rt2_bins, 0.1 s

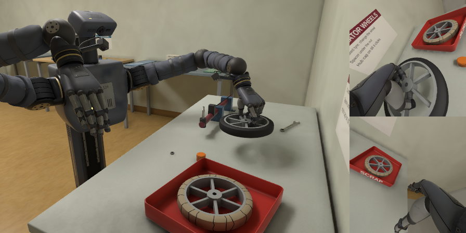R 530 -209 222, 0 0 -100, 100 0 0, 96, tips 15 -12 123, 21 106 124, 4 106 125, -13 107 122, -28 104 102. L 631 311 103, 6 -2 -100, -93 37 -6, 19, tips 17 -22 108, 18 -68 108, 6 -45 63, -10 -42 56, -22 -42 51. Base. Camera 1069 -427 434, -70 62 -35, 66 75 0

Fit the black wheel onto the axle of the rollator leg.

0 128 128 128 128 128 128 0 128 128 128 128 128 128 128 128 128 128 128 128 128 128 128 115 127 141 127 128 126 244 128 128 128 128 128 128 128 128 128 128 128 128 128 128 128 128 128 128
